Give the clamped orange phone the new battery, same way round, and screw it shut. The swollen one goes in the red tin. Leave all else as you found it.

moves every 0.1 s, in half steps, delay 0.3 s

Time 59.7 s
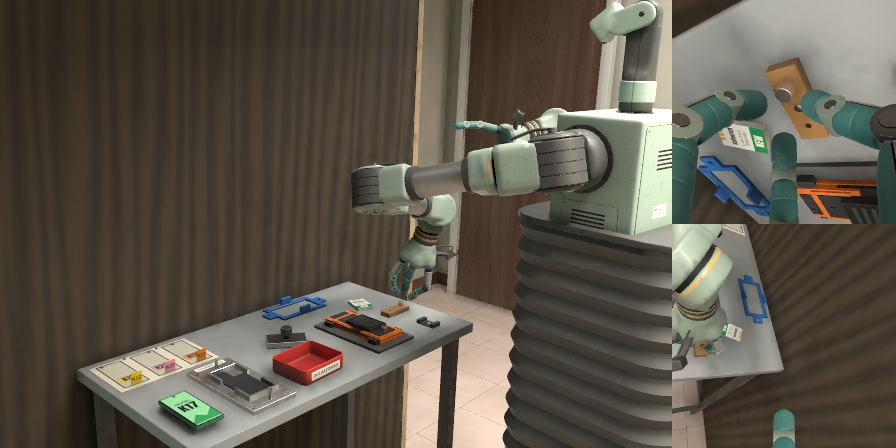C514 R586566679408532479473487596142t500418647i571541647m429541647e691594699 L545649662474594521572533439026t500521646i518489647m482489647e521571596

L488476459462632518500t500501501i503498501m498499501
L485478454462640518500
L482480446462644518500
L479482442464646516500
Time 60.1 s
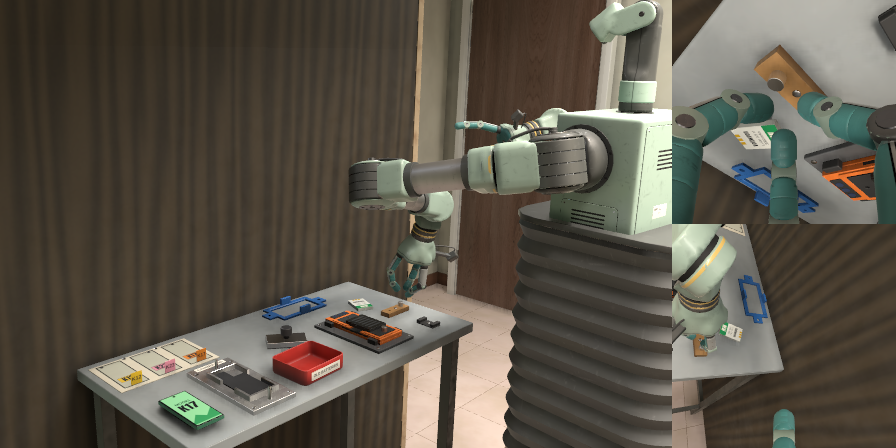C514 R586566680408532479473487596142t500418647i571541647m429541647e691594699 L544647660477595519544528415018t500519646i514492645m485491645e519568594

L479484439466646515500
L478486437468648513500
L478486435469648511500
L476488435471648510500
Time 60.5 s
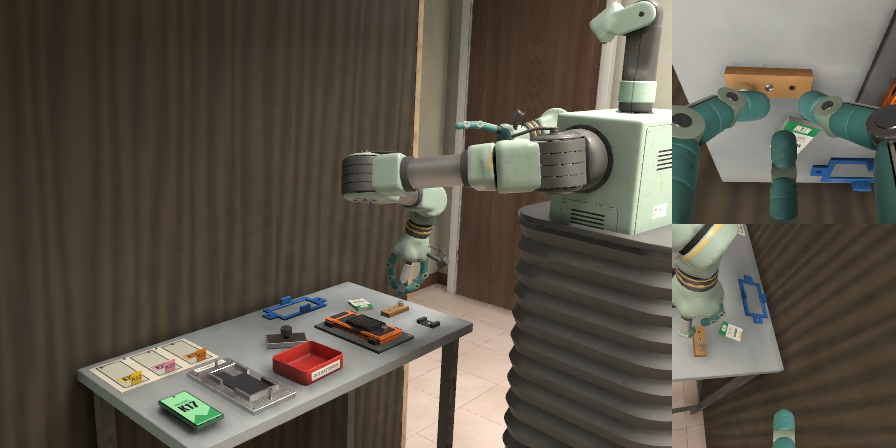C514 R586566679408532479473487595142t500418647i571541647m429541647e691594699 L541644651482597515459506409022t500519647i517490646m484491646e514562586

L478492435473648508500
L478494437475648508500
L478496437477650506500
L478496437479650505500
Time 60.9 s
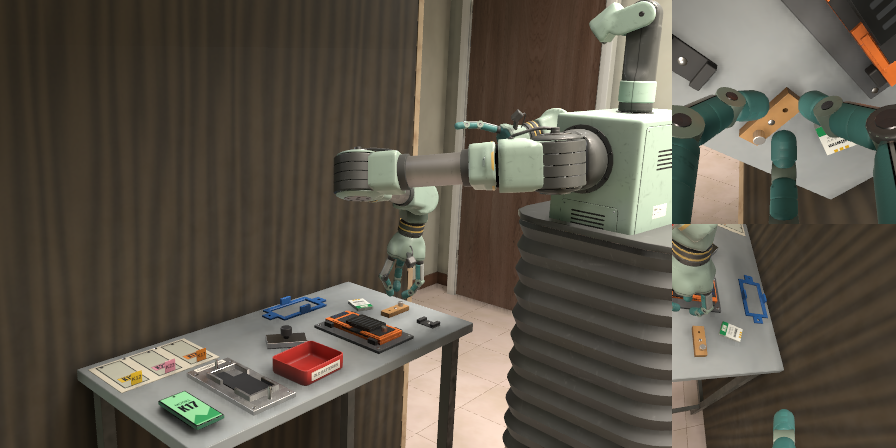C514 R586566679408532479473487595142t500418647i571541647m429541647e691594699 L538642642486598512410492458022t500519647i517490646m484490646e511561579

L478498437480650503500
L478502437482650501500
L479506440484650500500
L481508442486652498500e497504454
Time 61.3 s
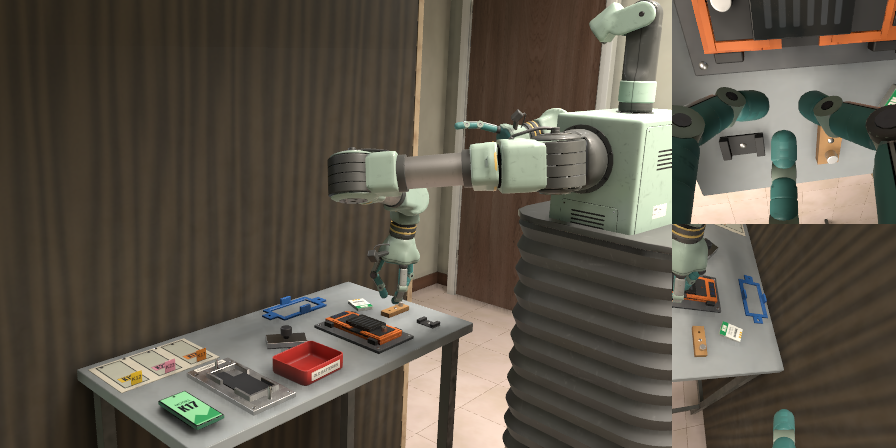C514 R586566679408532479473487595142t500418647i571541647m429541647e691594699 L534642631491599507413489548022t500519647i517490646m484491646e508560566

L482512450488652498500e498504460
L486514458489648496500
L489520467491628495500
L494522477495602497500
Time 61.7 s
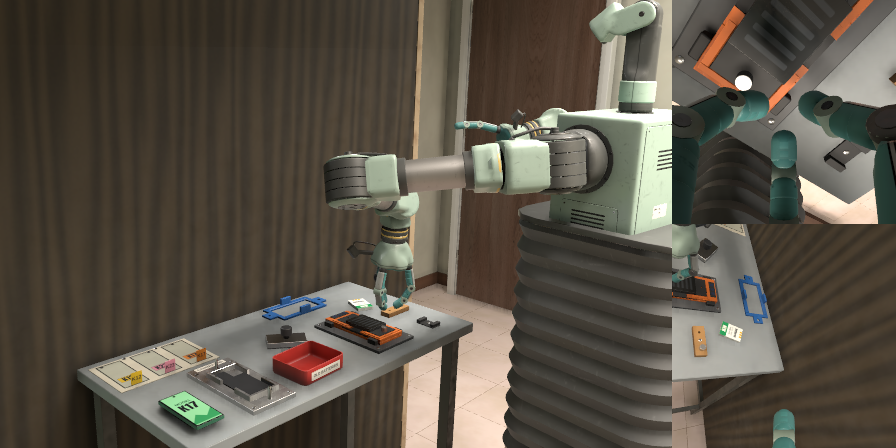C514 R586566679408532479473487595142t500418647i571541647m429541647e691594699 L531643622495600504466495594022t500519647i517490646m484491646e507560559

L498516486498566498500
hold
hold
hold
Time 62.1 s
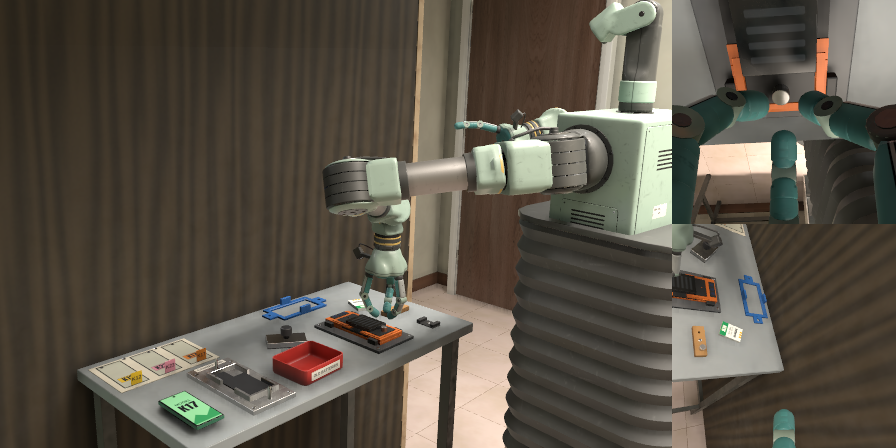C514 R586566679408532479473487595142t500418647i571541647m429541647e691594699 L529646616500600500543500590022t500519647i517490646m484491646e507562553

hold
hold
L502508500500514500500
L502518500500526500500
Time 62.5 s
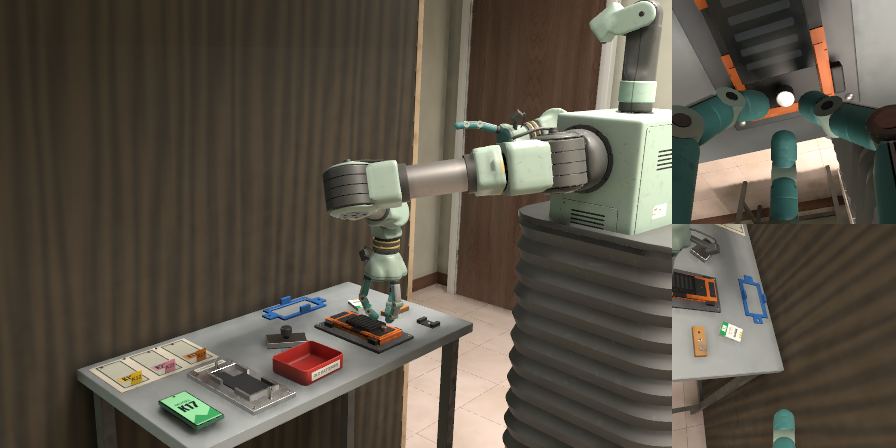C514 R586566679408532479473487596142t500418647i571541647m429541647e691594699 L528647616500600500551500586022t500519647i517490646m484491646e507563553

L504524499500526500500
L502524500
L502518500
L502512500t500496500i497502500m503502500
L504508497t500495500i496502500
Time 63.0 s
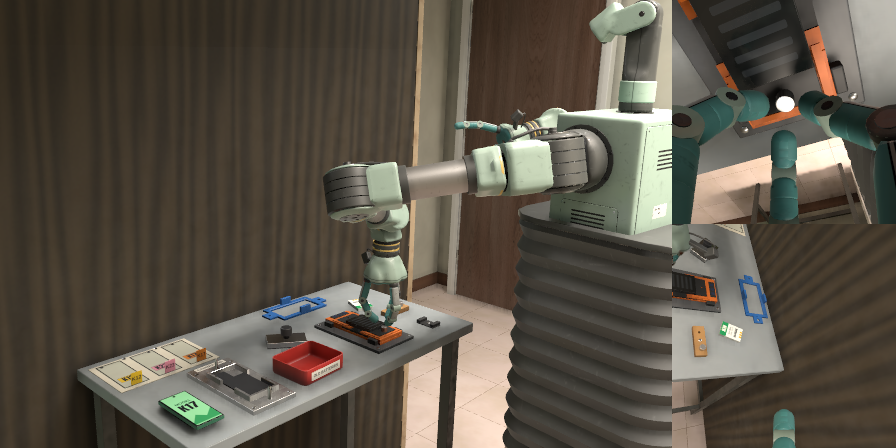C514 R586566679408532479473487595142t500418647i571541647m429541647e691594699 L529650616500600500560500580022t500519647i517490646m484491646e508565554

L502506498t500495500i496502500m504502500
Lt500495500i496502500m504502500
L502500498500492500500t500495500i496502500m504502500
L502498498500456500500t500500499i496502500m504502500
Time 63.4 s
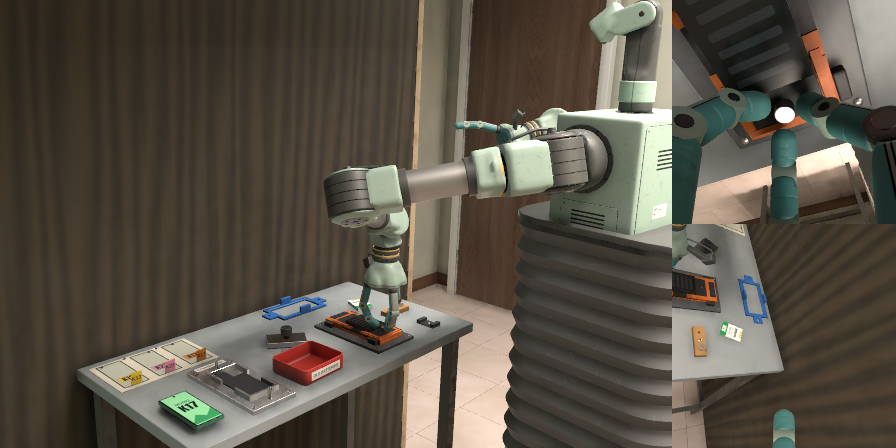C514 R586566679408532479473487596142t500418647i571541647m429541647e691594699 L529652616500600500562500579016t500516647i515492646m486492646e508566554

L502498498500414500500t500501499i496503500m499500500
L502498498500382500500t500486493i485509490m515510490
L502498500500366500500t500473483i470516475m529518475
L502498500500360500500t500467478i465519465m536521466
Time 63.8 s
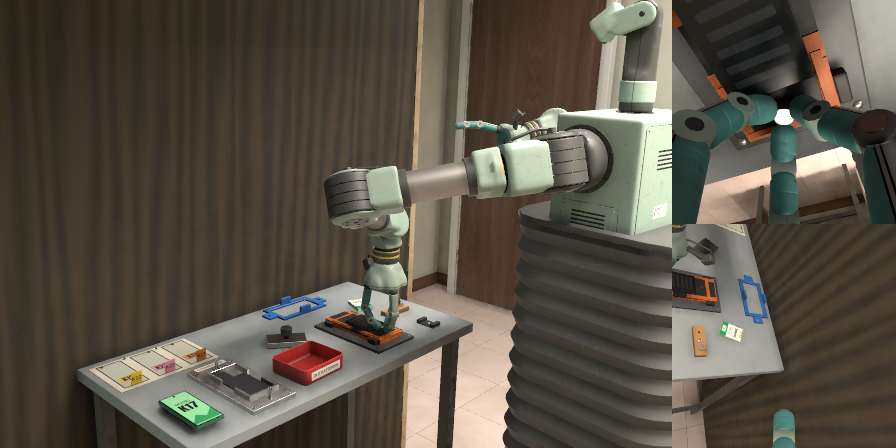C514 R586566679408532479473487596142t500418647i571541647m429541647e691594699 L529653616500600500557500582011t500513647i512493647m489493647e508566554

L502500498498358500500t500470479i467518468m533521468
L502502500498358500500i468518469e500496510
L502502500500358500500i468519468m533519468
L502502500500358500500t500474480i467519467m534520466
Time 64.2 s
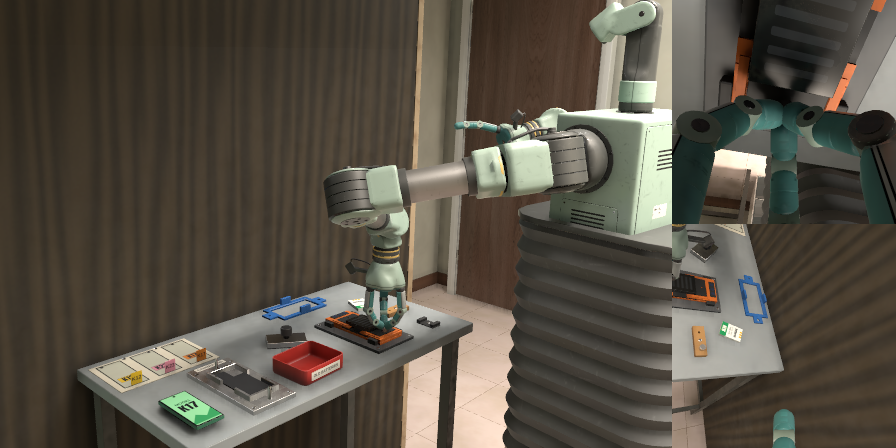C514 R586566679408532479473487595142t500418647i571541647m429541647e691594699 L529652616500600500493500600000t500507644i507496644m492495644e508566554

L502502500500358500500t500473479i467519465m535520465
L502502500500358500500
L502502500500356500500t500472478i466520464m535520464
L502502500500356500500e500496510
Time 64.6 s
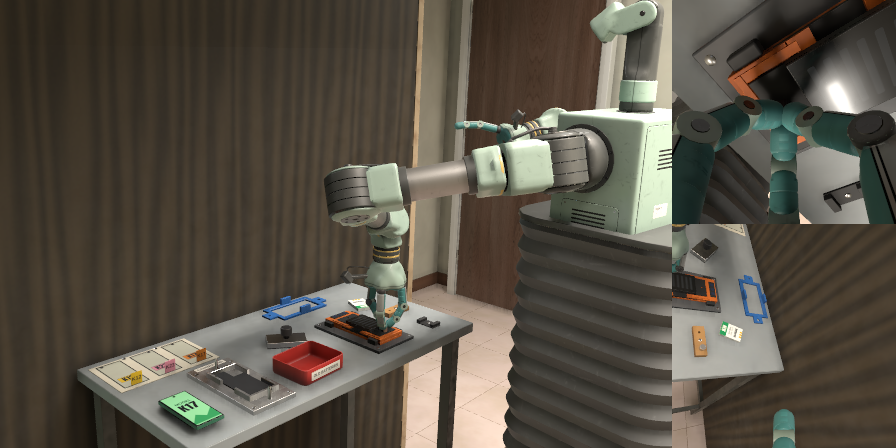C514 R586566679408532479473487595142t500418647i571541647m429541647e691594699 L529652616500600500419500558000t500506644i507496644m492495644e508565555

L500502500500356500500
L500502500500358500500
L500502500500358500500
L500502500500358500500
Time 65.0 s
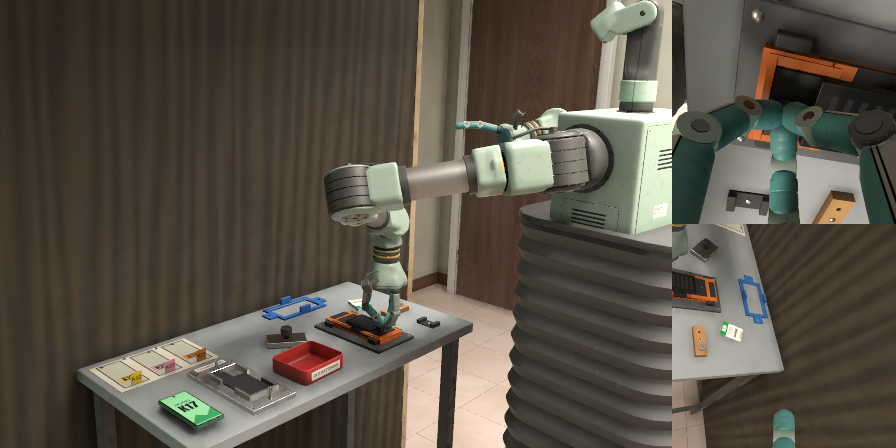C514 R586566679408532479473487595142t500418647i571541647m429541647e691594699 L529652616500600500400500494000t500506644i507496644m492495644e508565555

L500502500500358500500
L500502498500358500500
L500502498500358500500
L500502498500356500500
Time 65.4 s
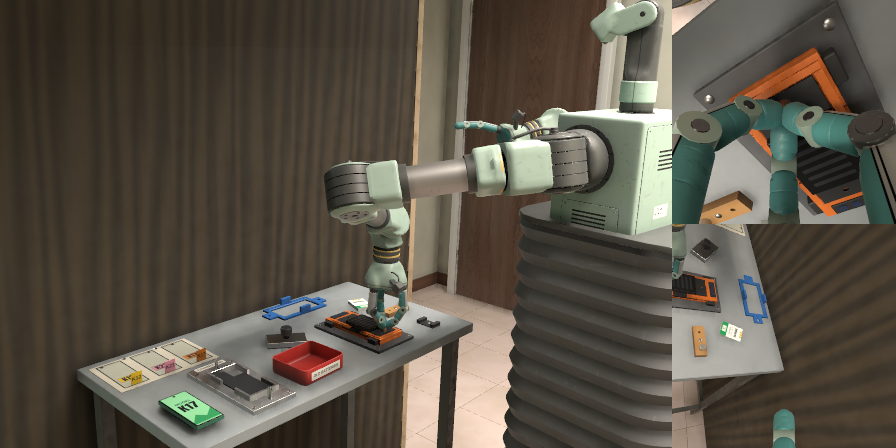C514 R586566679408532479473487596142t500418647i571541647m429541647e691594699 L529652616500600500441500419000t500506644i507496644m492495644e508564556

L500502498500356500500
L500502498500356500500e500494510
L500502498500358500500
L500502498500358500500
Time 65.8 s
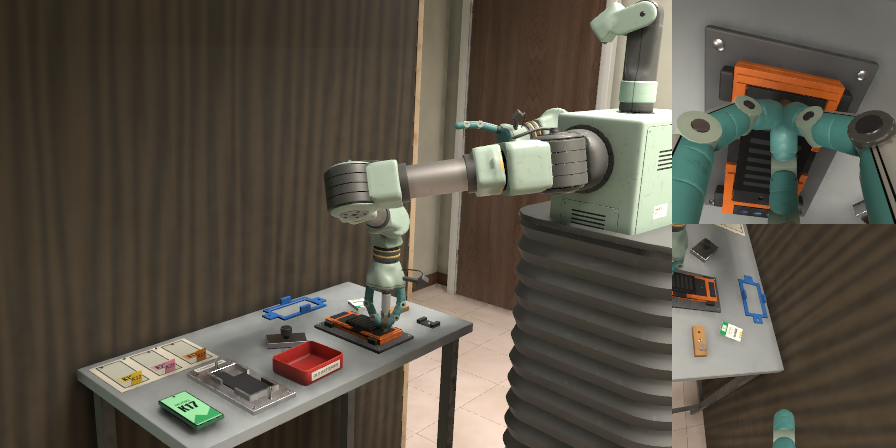C514 R586566679408532479473487596142t500418647i571541647m429541647e691594699 L529652616500600500515500401000t500506644i507496644m492495644e508563556

L500502498500358498500
L499504496500358498500
L501504496500358500500
L501504496498358500500
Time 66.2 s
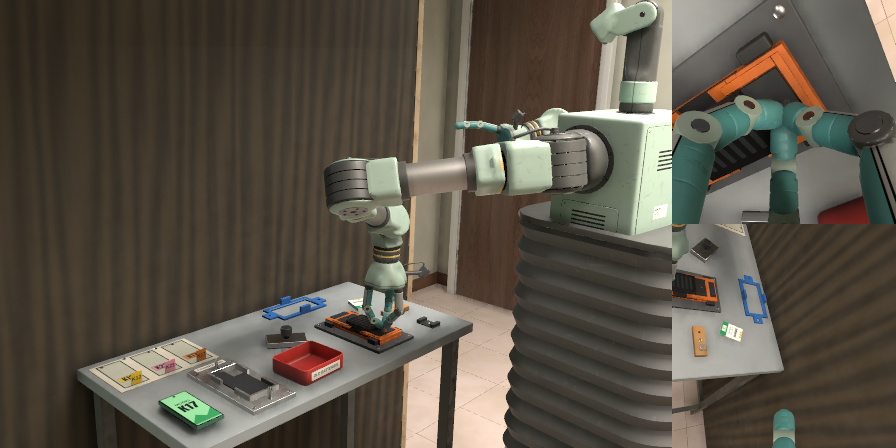C514 R586566679408532479473487596142t500418647i571541647m429541647e691594699 L529652616500600500580500441000t500506644i507496644m492495644e507562556

L502502498498364500500t500473479i466519465m535520465
L502502498500400500500t500481486i474515476m527516476
L502500498500442500500t500498498i492505494m509505494
L502498498t500510503i507496502m494497502
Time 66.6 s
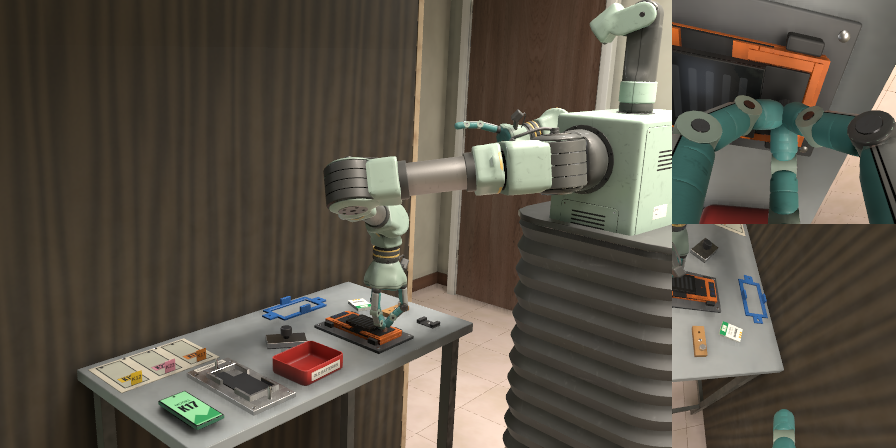C514 R586566679408532479473487596142t500418647i571541647m429541647e691594699 L529652616500600500600500505000t500506644i507496644m492495644e507562556

L502496498500500500500t500513503i509494502m492495502
L504494497500546500500t500514504i510493503m490494503
L504496497500592500500t500512503i506496502m494496502
L504496499500628500500t500502501i502499501m498499501
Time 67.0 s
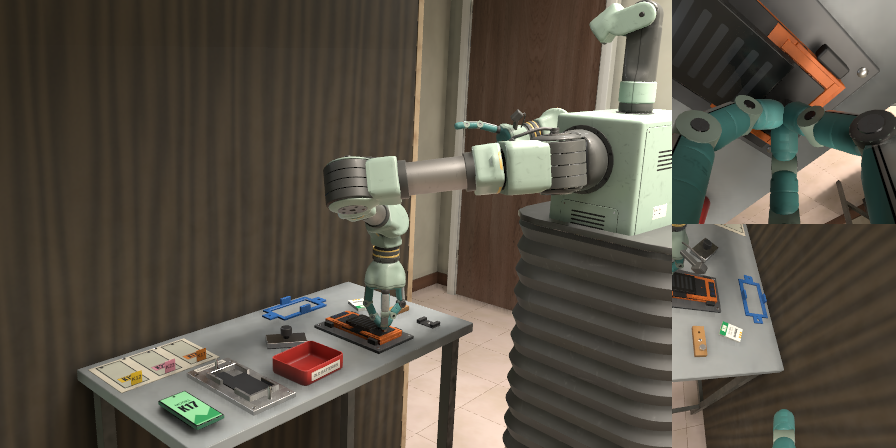C514 R586566679408532479473487595142t500418647i571541647m429541647e691594699 L528652616500600500588500547001t500508643i508496644m492496644e507561557

L502496500500644500500t500498500
L502496498500650500500e501500504
L502496498500652500500
L502498498502652500500
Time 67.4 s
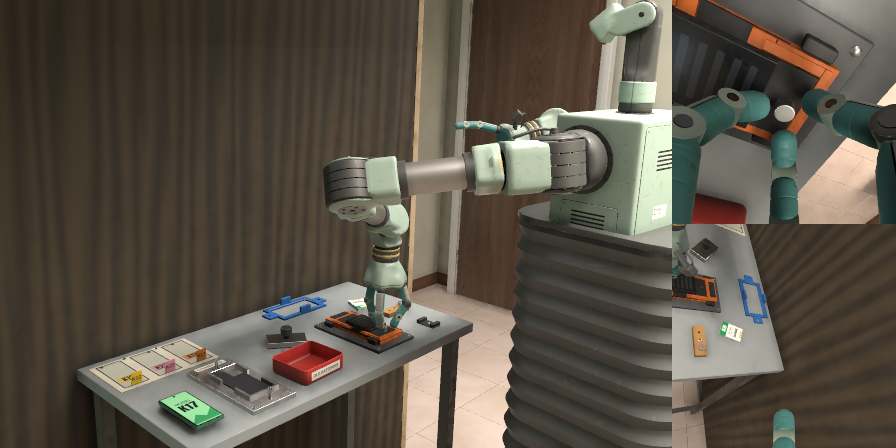C514 R586566679408532479473487596142t500418647i571541647m429541647e691594699 L529652616500600500599500511024t500522647i517490647m483490647e507562556

L502498500502652500500
L502498498500652500500
L500496500500652500500
L502498498500652500500
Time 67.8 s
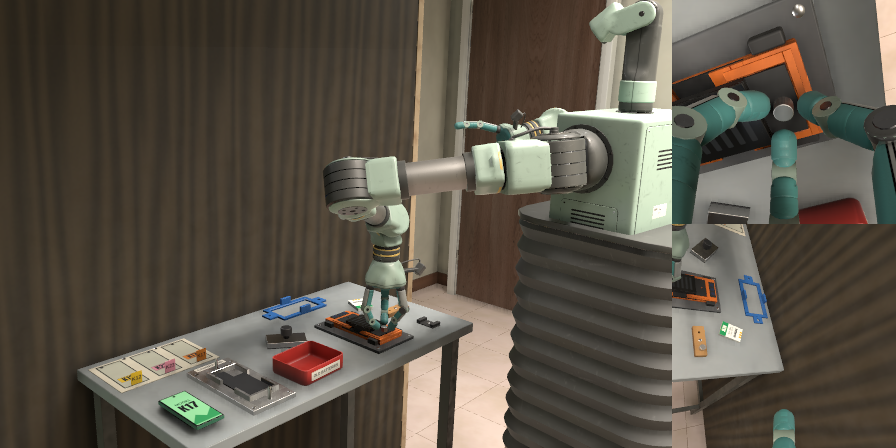C514 R586566679408532479473487595142t500418647i571541647m429541647e691594699 L529652616500600500576500435022t500519647i516490647m484491647e507562556

L502498500500652500500
L502498498500652500500
L502496500502652500500
L502496500502652500500
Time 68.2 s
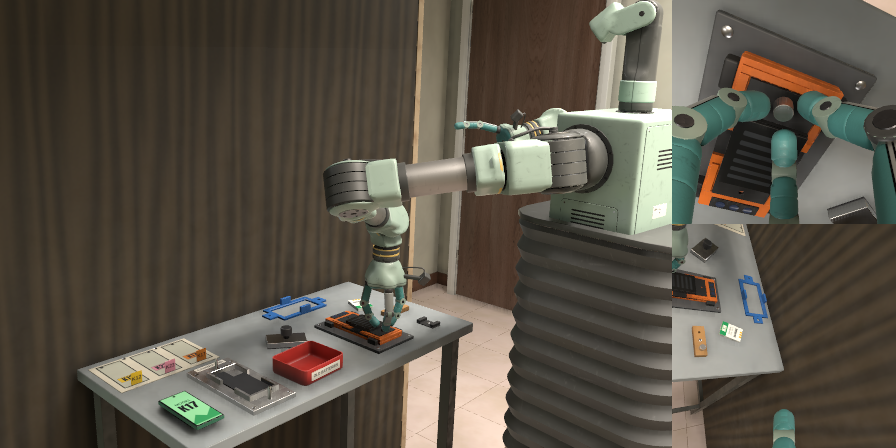C514 R586566679408532479473487596142t500418647i571541647m429541647e691594699 L529652616500600500492500400022t500519647i516490647m484491647e508563555

L502498498502654500500e501502504
L502498498500654500500
L502498498500652502500
L502498500500652502500
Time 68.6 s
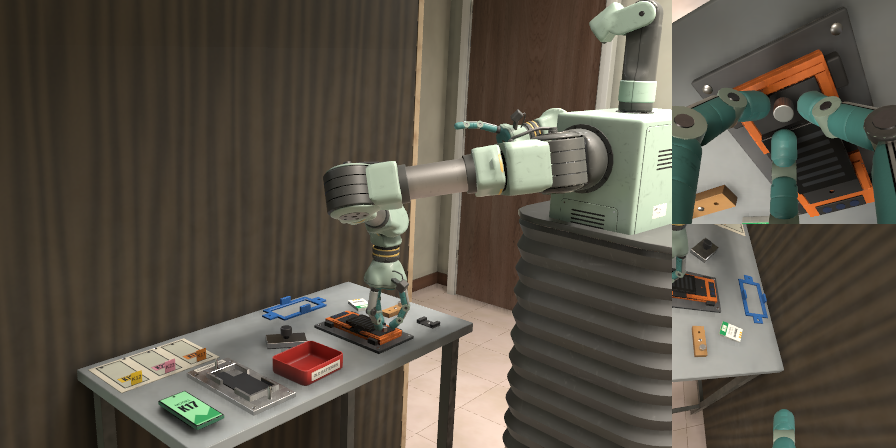C514 R586566679408532479473487596142t500418647i571541647m429541647e691594699 L529652616501600500428500431022t500519647i516490647m484491647e508564555

L502498500502652500500
L502498500502652500500
L502496498502652500500
L502498498500652500500
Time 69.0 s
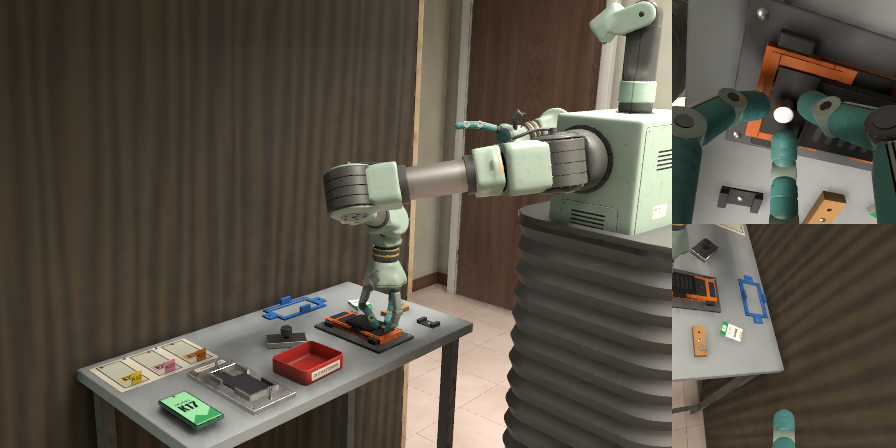C514 R586566679408532479473487596142t500418647i571541647m429541647e691594699 L529652616500600500402500518022t500519647i516490647m484491647e508565555

L502498498500652500500
L502500500500652500500
L502500500502652500500e501502504
L502500500502652500500
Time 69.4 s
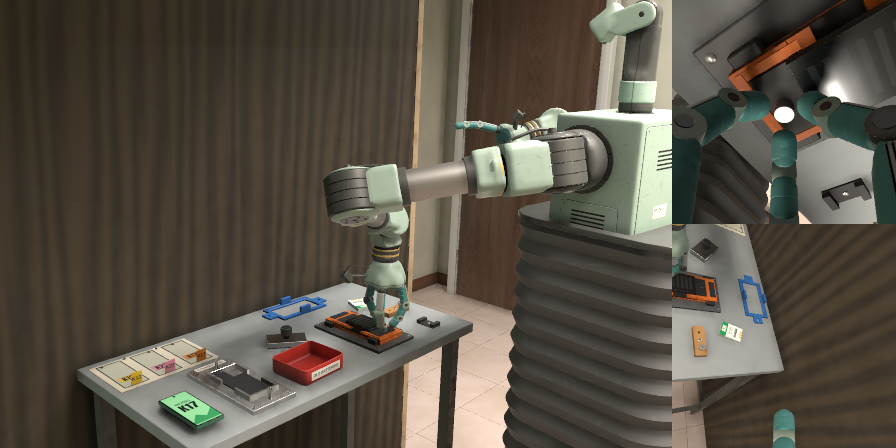C514 R586566679408532479473487595142t500418647i571541647m429541647e691594699 L529652616500600500439500579022t500519647i516490647m484491647e508565554

L502500498502644500500
L502500498500606500500
L502500498500562500500
hold
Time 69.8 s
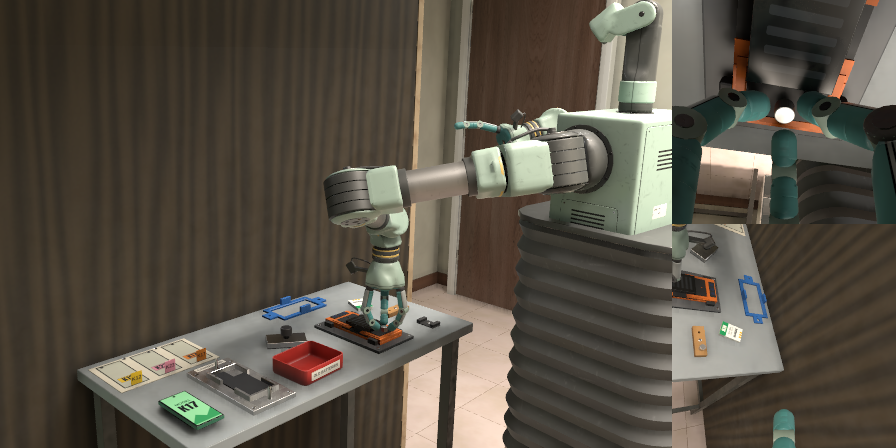C514 R586566679408532479473487596142t500418647i571541647m429541647e691594699 L529652616501600500528500596021t500518647i516490647m484491647e508566554

hold
hold
hold
Lt500494500i496503500m505503500
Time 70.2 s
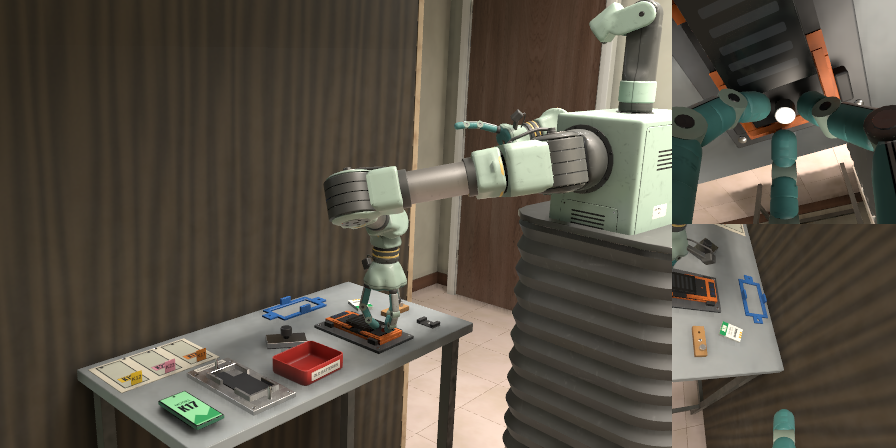C514 R586566679408532479473487595142t500418647i571541647m429541647e691594699 L529652615501600499560500580021t500518647i516490647m484491647e508566554

L502498500
Lt500494500i496503500m505503500
L502498500500492500500t500498499i498502499m503502499
L502498498500454500500t500494497i493504496m508504496
L502498498500408500500t500491495i489507493m512507492
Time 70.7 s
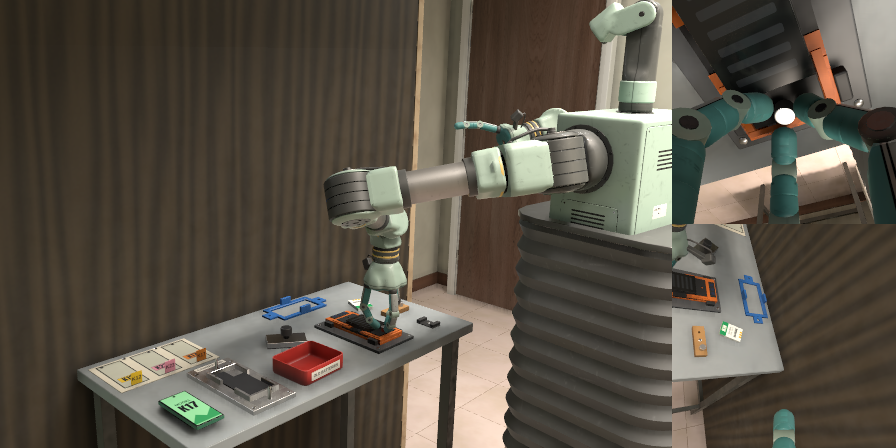C514 R586566679408532479473487596142t500418647i571541647m429541647e691594699 L529653616501600499560500580013t500514647i513492647m487493647e508567554

L502498498500372500500t500490494i488507492m513508491
L502498500500356500500t500490495i488506493
L502498500500350500500t500489494i486507492m513509491
L502498500500348500500t500492496i491504495m509506495
